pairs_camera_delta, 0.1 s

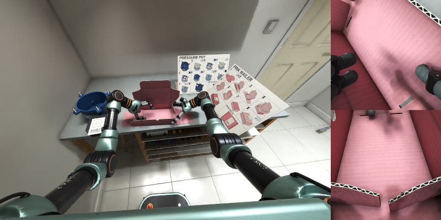R 42 20 770, -84 38 38, -4 -75 66, 126, tips 0 -84 141, 12 76 144, -12 75 145. L -117 18 749, 63 35 69, -55 83 9, 68, tips 0 44 143, 12 -41 144, -12 -41 144. Base. Head -3 48. Camera 1421, 0 -67 -75

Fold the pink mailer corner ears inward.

R: position x=-1 y=+4 z=+2 rotation rx=-0.5 ry=+0.1 rz=-0.1 thumb thumb_x=+0 thumb_y=+24 thumb_z=+9 index index_x=+0 index_y=-19 index_z=+7 middle middle_x=+0 middle_y=-21 middle_z=+6 | L: position x=-43 y=+3 z=-10 rotation rx=-9.6 ry=-6.0 rz=-7.4 thumb thumb_x=+0 thumb_y=-1 thumb_z=-1 index index_x=+0 index_y=-1 index_z=+0 middle middle_x=+0 middle_y=+0 middle_z=+0 | base forward=+0 left=+0 turn_left=+0.0
